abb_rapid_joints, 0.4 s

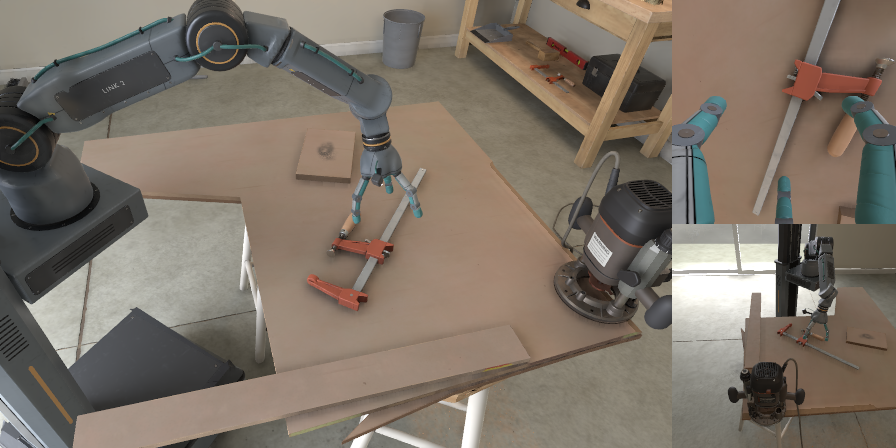R joints 49 62 62 -31 54 -134, 473 -557 863, -4 -28 -96, 14 95 -29, 140, tips 0 -78 147, 68 39 146, -68 39 146. Torso joints 530. Camera -314 -840 1553, 65 34 -67, 49 -87 3
MoveAbsJ [49.0,61.5,62.5,-31.5,53.7,-134.1], vmax, fine, tool0;
g_MoveTo 140.5;
Set_thumb [0.0,-78.1,146.8];
Set_index [67.7,39.2,146.5];
Set_middle [-67.9,39.3,146.5];
Set_torso [529.8];

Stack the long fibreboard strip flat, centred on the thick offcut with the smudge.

MoveAbsJ [62.2,55.2,73.1,-26.2,53.9,-137.2], vmax, fine, tool0;
g_MoveTo 141.2;
Set_thumb [0.0,-79.1,146.8];
Set_index [67.4,38.7,146.1];
Set_middle [-67.5,39.5,146.0];
